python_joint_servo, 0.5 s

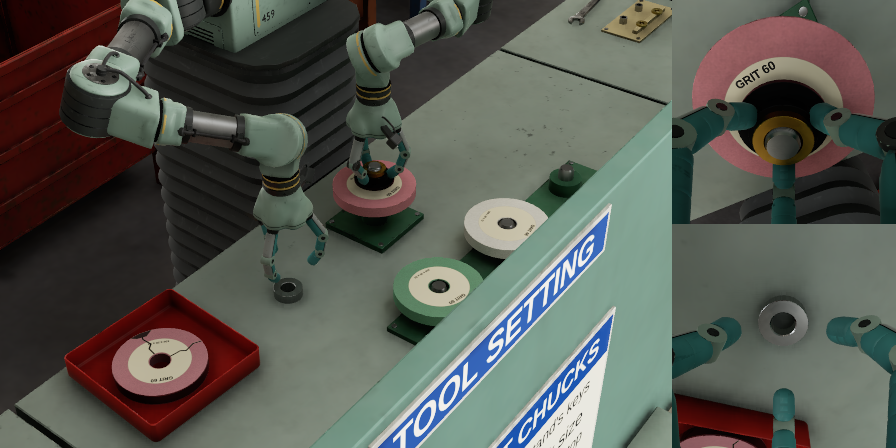R joints 101 66 -119 116 -119 85 -139, 409 -361 77, 0 0 -100, 96 -27 0, 68, tips 0 -42 147, 37 21 146, -36 21 147. L joints 84 -3 -89 93 -132 112 -30, 406 -117 120, 0 0 -100, 0 -100 0, 42, tips 0 28 145, 25 -15 146, -26 -15 146. Torso joints 424. Base. Camera 1380 -1381 1226, -51 61 -61, 78 63 -3
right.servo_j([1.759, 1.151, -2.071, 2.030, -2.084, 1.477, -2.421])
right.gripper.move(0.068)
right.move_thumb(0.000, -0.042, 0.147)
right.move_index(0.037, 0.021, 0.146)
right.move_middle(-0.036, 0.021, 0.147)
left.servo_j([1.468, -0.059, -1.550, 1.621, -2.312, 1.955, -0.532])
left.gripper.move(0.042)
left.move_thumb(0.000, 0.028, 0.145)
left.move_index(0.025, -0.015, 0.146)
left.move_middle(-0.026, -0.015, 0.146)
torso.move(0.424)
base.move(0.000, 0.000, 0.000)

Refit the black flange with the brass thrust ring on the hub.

right.move_thumb(0.000, -0.042, 0.146)
right.move_index(0.036, 0.021, 0.147)
right.move_middle(-0.037, 0.021, 0.147)
left.servo_j([1.455, -0.057, -1.560, 1.622, -2.320, 1.943, -0.526])
left.gripper.move(0.028)
left.move_thumb(0.000, -0.001, 0.130)
left.move_index(-0.011, 0.007, 0.121)
left.move_middle(0.011, 0.005, 0.122)
